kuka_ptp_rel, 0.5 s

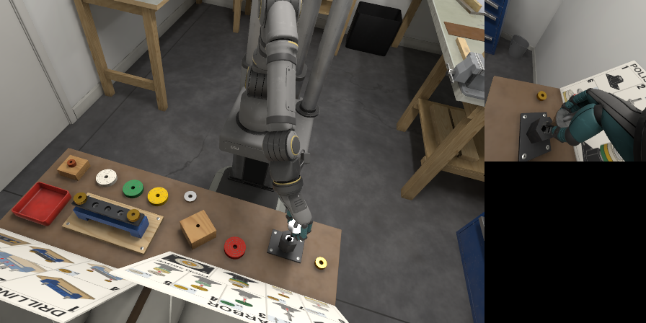R joints -6 10 11 119 39 22 -59, 454 182 104, 0 0 -100, 73 68 0, 19, tips 13 23 104, 20 56 105, 5 54 105. Torso joints 490. Base. Camera 826 100 740, -63 -11 -77, -27 96 9

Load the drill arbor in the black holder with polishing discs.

PTP_REL {A1 2.89, A2 4.21, A3 3.59, A4 1.26, A5 6.47, A6 -4.80, A7 -7.89}
GRIP(4.0)
